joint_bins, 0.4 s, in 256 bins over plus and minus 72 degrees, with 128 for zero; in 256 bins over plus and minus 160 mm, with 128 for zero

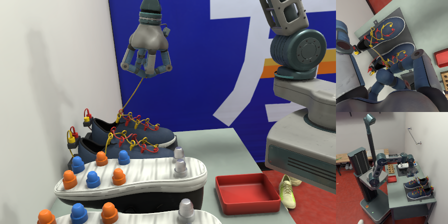R joints 24 -79 17 88 8 65 -108, 485 278 261, 14 10 -98, -91 41 -9, 83, tips 0 -125 137, 8 0 129, 0 -23 99, -8 0 129. Torso joints 571. Base. Camera -122 708 433, 72 -60 -34, -66 -75 -7

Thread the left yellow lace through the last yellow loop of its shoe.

126 122 115 132 137 137 101 131 128 128 128 128 128 128 128 128 128 128 128 128 128 128 128 128
